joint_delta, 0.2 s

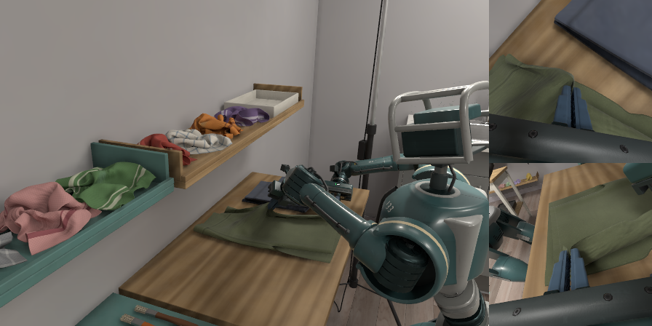R joints 93 76 -108 94 -25 77 -100, 393 -271 851, -16 88 -45, 98 18 0, 4. L joints 106 -17 -118 59 -98 52 33, 588 -172 853, 62 -17 -77, -67 -63 -39, 2. Torso joints 247. Base. Camera -86 1028 1509, 52 -78 -33, -83 -56 1

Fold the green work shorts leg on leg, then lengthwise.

R506504495506465495511498 L462473517447476514424498 B500500500
